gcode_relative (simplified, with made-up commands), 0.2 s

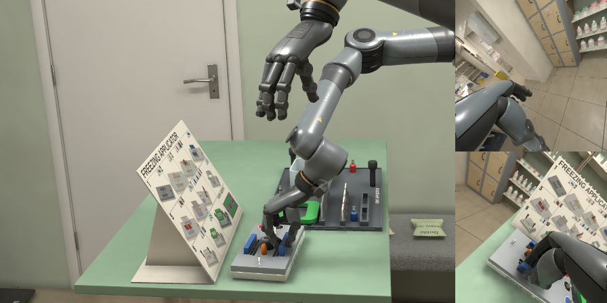R 610 8 63, 0 -1 -100, 97 -26 1, 8, tips 16 33 123, 24 58 125, 6 58 124, -13 42 57. L 601 337 462, 0 0 -100, -71 -70 0, 96, tips 17 13 122, 29 -106 123, 6 -107 125, -18 -107 121. Camera 683 1517 748, 2 -96 -29, -100 0 -7

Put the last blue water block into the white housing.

T1 G91 G1 X-0.4 Y0.1 Z1.1 A0.0 B0.0 C0.0 S9.4
T1 M100 (thumb) 0.0 -4.5 1.0
T1 M100 (index) 0.0 4.8 0.8
T1 M100 (middle) 0.0 3.6 0.7
